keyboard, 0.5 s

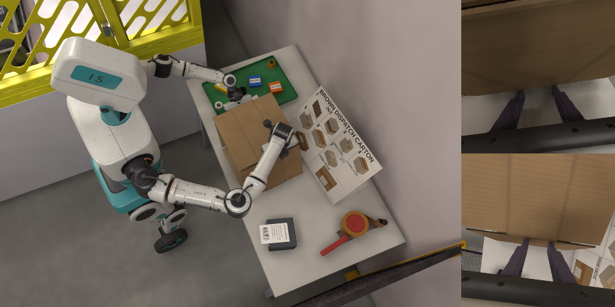R 169 1497 594, 0 100 0, 90 0 44, 42. L 67 1635 784, 35 62 -71, -90 0 -44, 60. Base. Camera 1664, -1 92 38, 100 1 0

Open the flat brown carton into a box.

R> d33 r20 s67 L> f2 i7 j3
